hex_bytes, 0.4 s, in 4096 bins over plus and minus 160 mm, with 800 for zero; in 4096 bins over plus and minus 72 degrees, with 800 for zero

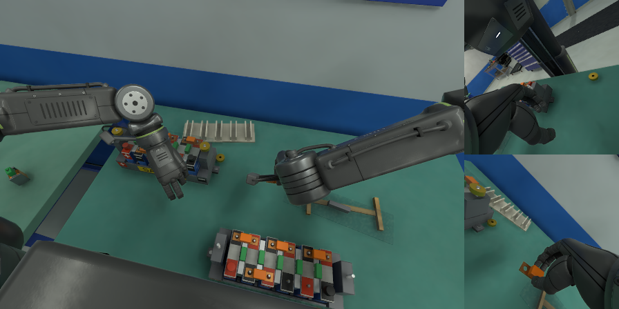R 119 469 253, 1 100 -1, 20 1 98, 13, tips 12 26 104, 20 51 105, 5 52 105, -8 36 47, -18 35 43. L -143 452 220, 0 100 -1, -54 1 84, 38, tips 12 -14 104, 20 -65 105, 5 -64 106, -8 -34 55, -18 -32 50. Base. Head 12 55. Camera 1466, 0 82 57, 100 0 0

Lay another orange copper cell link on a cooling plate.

7F17D57EF800800800FEF80C8027FF8008008008008008008008008008008008008117D87F0800800800888800800800800800800800800800800800800800800800349674800800800
